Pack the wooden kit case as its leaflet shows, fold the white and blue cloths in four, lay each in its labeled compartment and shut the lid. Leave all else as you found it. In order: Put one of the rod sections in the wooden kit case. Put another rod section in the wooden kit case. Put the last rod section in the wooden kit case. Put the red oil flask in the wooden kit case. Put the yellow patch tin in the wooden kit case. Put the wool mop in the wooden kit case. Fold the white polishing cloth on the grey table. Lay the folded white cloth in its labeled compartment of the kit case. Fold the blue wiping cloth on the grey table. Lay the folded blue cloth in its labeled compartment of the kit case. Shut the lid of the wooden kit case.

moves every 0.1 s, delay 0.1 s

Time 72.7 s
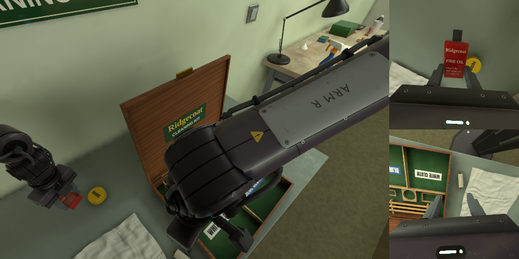C545 R501613283500600500445500417055e567517301 L405649316500600500537500593045e372550259 E500546

L550499485500518499500
L550499484500518499500e509495524
L550498484500518500500
L550498484500518500500
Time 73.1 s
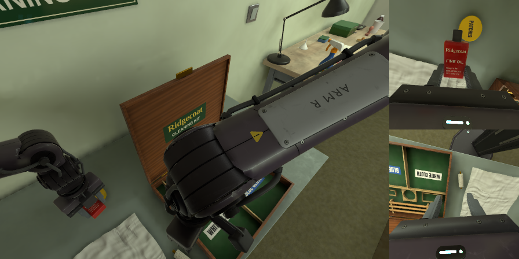C545 R500613283500600500445500417055e567517301 L427649309500600500562500578045e376548269 E500546

L550499484500518500500
L548499487500518500500
L545499489500519500500e527497538
L541499491500519500500e530497536
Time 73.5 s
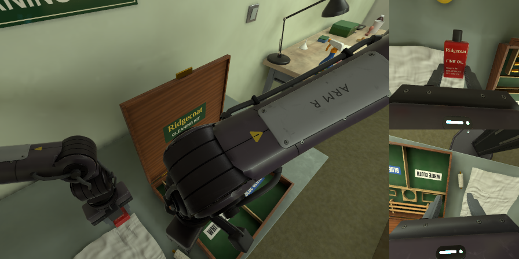C545 R500613283500600500445500417055e567517301 L448649303500600500582500558045e386548285 E500546

L537499494500518500500e529498531
L532499498500518499500
L528499501500518499500
L524500504500518500500
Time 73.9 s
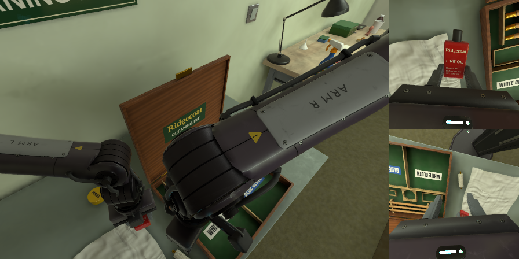C545 R500614283500600500445500417055e566517301 L463649301500600500595500532045e398548297 E500546

L520501507500518500500
L518501509500518500500
L516500510501518500500
L516500510501519500500
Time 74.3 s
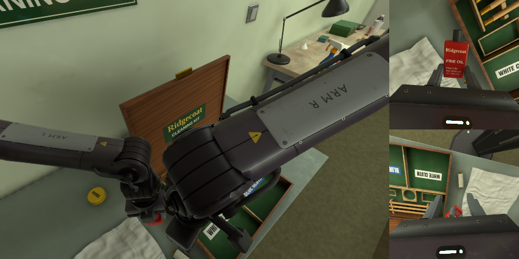C545 R500614283500600500445500417055e566517301 L471649305500600500600500505045e407548302 E500546

L516500510501519500500
L515500510500518500500e519494509
L515500511500518500500e518495508
L516501510500518500500
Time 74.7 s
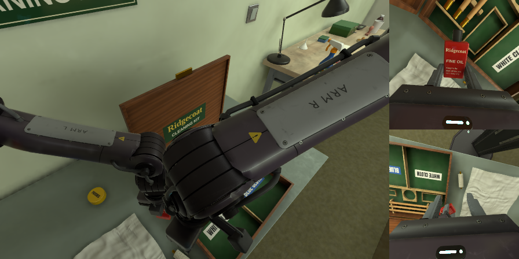C545 R500614283500600500445500417055e566517301 L478650309500600500597500476045e414546306 E500546

L516501510500518500500
L515500510501518500500
L515500510501518500500
L515500510500518500500
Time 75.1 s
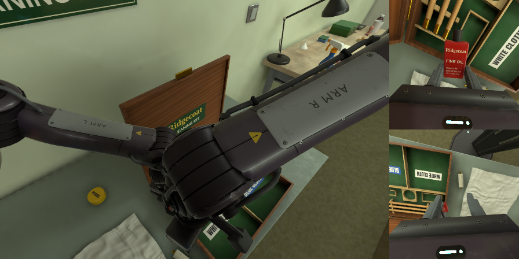C545 R500614283500600500445500417055e566517301 L485651314500600500587500450045e422545308 E500546

L515502510500518500500
L514511509500516499500
L511519507500513499500
L506520503501508500500
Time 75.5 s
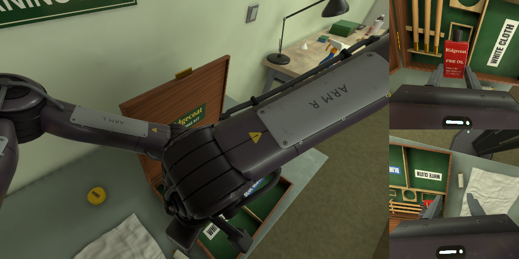C545 R500614283500600500445500417055e566517301 L491654319500600500571500430045e429547310 E500546

L502517500
L501510499
hold
hold
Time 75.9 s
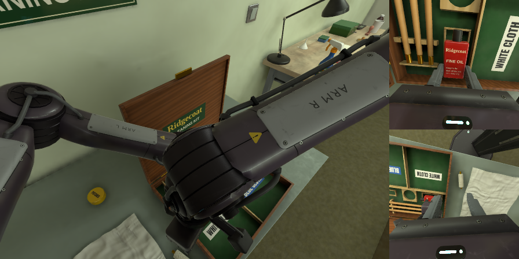C545 R500614283500600500445500417055e566517301 L492661319500600501568500426045e431550311 E500546

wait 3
L499499499
hold
L499499499
hold
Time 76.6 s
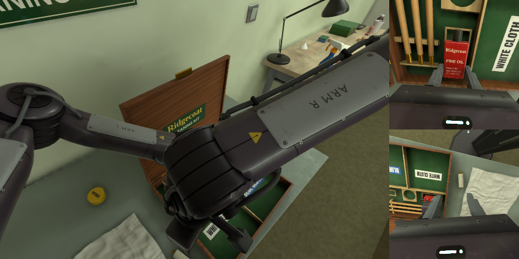C545 R500614283500600500445500417055e566517301 L492661319500600501568500426045e431550311 E500546

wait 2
L501501498
L501503498
L500504498
L500504497
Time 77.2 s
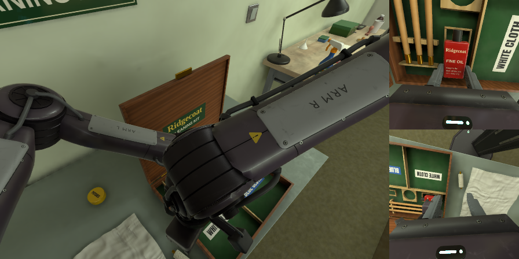C545 R500614283500600500445500417055e566517301 L492662319500600501568501426045e431551311 E500546

L501504498
L501504499
L500503499
L500503499
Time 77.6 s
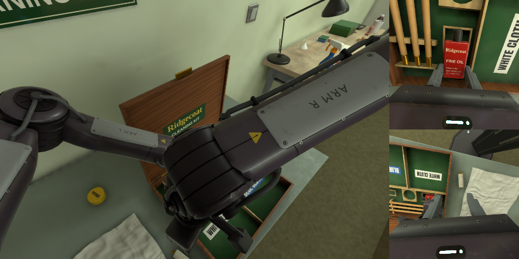C545 R500614283500600500445500417055e566517301 L492664319500600500568500426045e431553311 E500546

L500503499
L500503499
L500502499
hold
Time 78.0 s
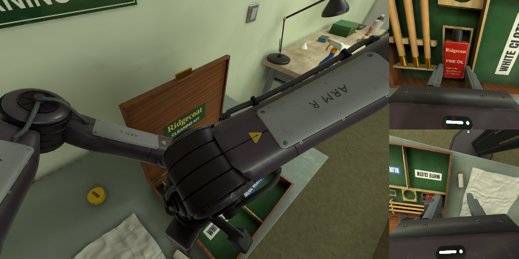C545 R500614283500600500445500417055e566517301 L492665319500600500568500426045e432553311 E500546

hold
L500499499
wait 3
L500499499500500500510
L500500499500500500506
hold
hold
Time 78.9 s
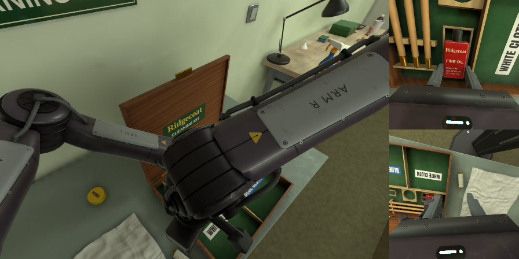C545 R500614283500600500445500417055e566517301 L492665319500600500568500426052e432553311 E500546

L500496499
L500487499
L497477498500501500500
L490470496500503501500
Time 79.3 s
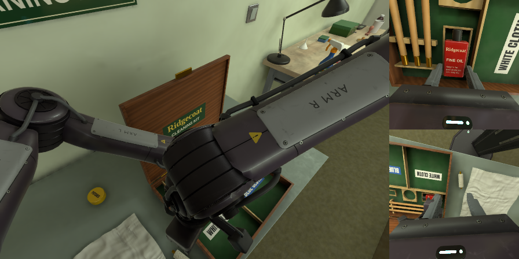C545 R500614283500600500445500417055e566517301 L492662319500600500568500426051e430550311 E500546

L478472493501507503539
L463482489501512504500
L452492487501516506500
L448495488501517506500
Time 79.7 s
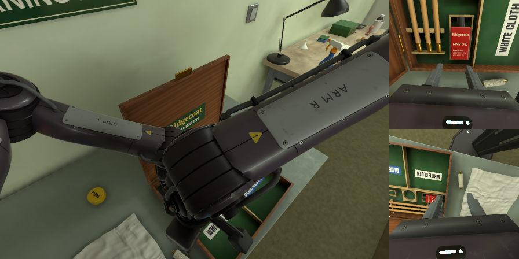C545 R500614283500600500445500417055e566517301 L479652316495600502557504418051e419542307 E500546

L447495490500517505500
L447494495499516504500e456497477
L448494501499516502500e451507470
L448495506498515501500e453507466
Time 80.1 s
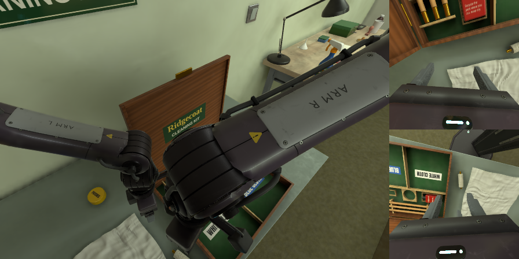C545 R500614283500600500445500417055e566517301 L456650314490599504533507406090e400541297 E500546

L449495511498514500500e457508463
L451494515498513498500e464507463
L451495517497512497500e472506466
L452495518498512497500e478508470
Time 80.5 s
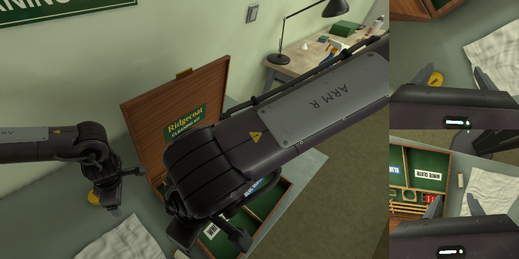C545 R500613283500600500445500417055e567517301 L434648320493600503513504401090e383543281 E500546

L454494517498512497500e484506476
L457494516498512497500
L464495514499510497500
L475496510500507498500
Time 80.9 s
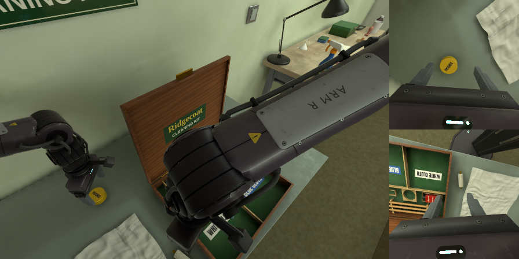C545 R500614283500600500445500417055e567517301 L414646328499600500496500400090e377546271 E500546

L485497505500504500500
L494498501500502500500
L500499499
hold
